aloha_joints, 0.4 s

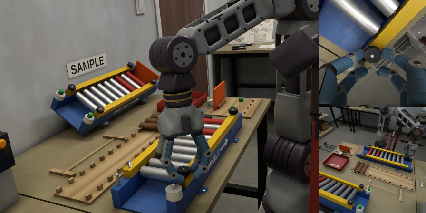R joints -58 -5 113 5 71 -165, 475 335 88, -6 7 -100, -75 -67 0, 27, tips 18 -21 147, 18 22 146, -18 18 146, -18 -18 146. Torso joints 59. Camera 205 887 434, 48 -83 -30, -88 -47 -10
[-1.018, -0.087, 1.969, 0.092, 1.231, -2.883, 0.21, 0.018, -0.021, 0.147, 0.018, 0.022, 0.146, -0.018, 0.018, 0.146, -0.018, -0.018, 0.146, 0.059]

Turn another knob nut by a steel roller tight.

[-1.020, -0.088, 1.971, 0.088, 1.221, -2.777, 0.06, 0.018, 0.008, 0.133, 0.018, -0.017, 0.126, -0.018, -0.017, 0.128, -0.018, 0.016, 0.128, 0.059]
